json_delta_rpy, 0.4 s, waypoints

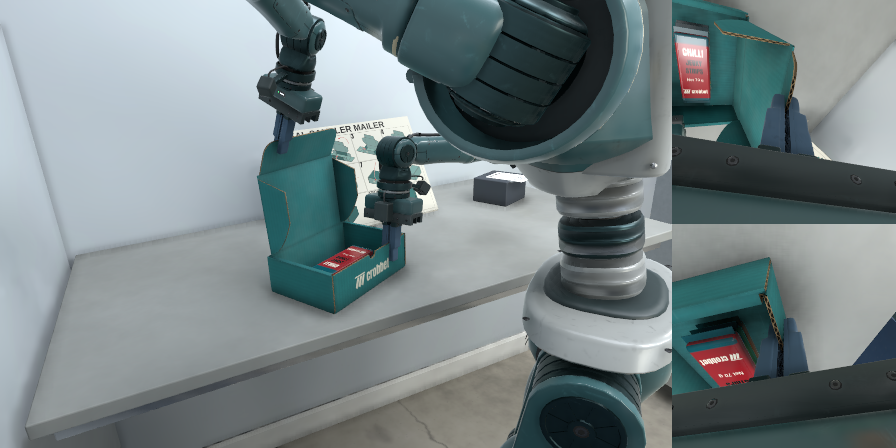R 353 -117 49, 2 13 -99, -100 9 -1, 3. L 521 -5 287, 40 -5 -91, 91 -9 41, 2. Base. Camera -53 646 421, 54 -77 -33, -83 -56 -7

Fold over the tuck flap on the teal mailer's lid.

{"right": {"position": {"x": 0.5, "y": -0.1, "z": -0.3}, "rotation": {"roll": 0.1, "pitch": -0.1, "yaw": -0.7}, "grip": 0.00}, "left": {"position": {"x": -2.1, "y": 0.9, "z": -13.8}, "rotation": {"roll": -1.6, "pitch": -15.5, "yaw": 0.3}, "grip": 0.00}}
